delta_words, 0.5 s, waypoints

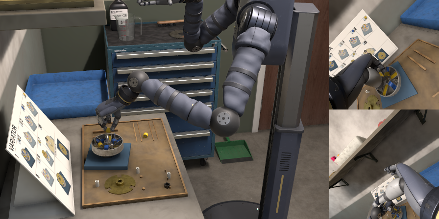R -36 350 1508, -32 11 -94, -94 -19 30, 96, tips 15 -12 123, 21 106 124, 4 106 125, -13 107 122, -28 104 102. L -201 746 1263, -5 100 3, 100 5 -1, 3, tips 15 -33 124, 16 -57 125, 7 -45 62, -10 -42 56, -22 -41 51. Camera 1769, 0 47 88, 100 0 0

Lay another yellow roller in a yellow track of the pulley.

R right 0 L left 2 down 10 near 1 tipaway 0 close 3t502489497i501509497m500500500r501501501l500500500
